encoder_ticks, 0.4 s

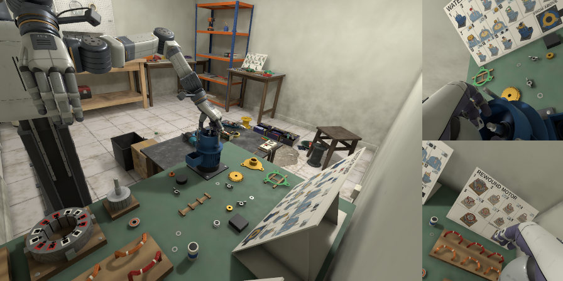R joints 141 -2 -111 104 -81 66 -79, 440 115 387, 0 0 -100, 100 0 0, 96, tips 15 -12 123, 21 106 124, 4 106 125, -13 107 122, -28 104 102. L joints 67 116 -91 123 53 -39 57, 339 559 170, 0 0 -100, -88 -48 0, 18, tips 17 -23 106, 17 -70 108, 6 -43 74, -10 -40 65, -21 -39 58. Torso joints 706. Base. Camera 920 115 537, -69 54 -48, 59 81 6
3655,2022,782,3227,1131,2795,1153,96,15,-12,123,21,106,124,4,106,125,-13,107,122,-28,104,102,2807,3368,1008,3443,2648,1600,2702,18,17,-23,106,17,-70,108,6,-43,74,-10,-40,65,-21,-39,58,706,0,0,2048

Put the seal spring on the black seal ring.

3654,2021,781,3226,1131,2795,1152,96,15,-12,123,21,106,124,4,106,125,-13,107,122,-28,104,102,2814,3353,1055,3440,2716,1572,2631,18,17,-24,106,17,-70,108,6,-43,74,-10,-40,65,-21,-39,59,706,0,0,2048
